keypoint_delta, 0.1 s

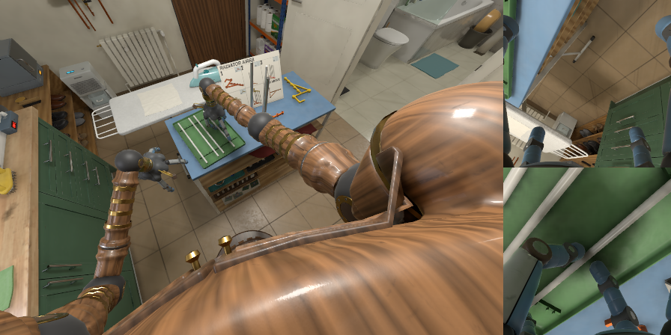R -216 824 749, 0 100 0, 80 0 60, 17, tips 0 -18 179, 144 0 159, 0 18 179, -140 0 163. L -441 755 396, -9 92 38, 36 38 -85, 195, tips 0 110 179, 110 0 179, 0 -110 179, -110 0 179. Base. Camera 855, 0 88 48, 100 0 0

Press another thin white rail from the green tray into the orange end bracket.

R499509499504501504497501499t500500500i503500498m501500499r494500494 L500500500 B500500500
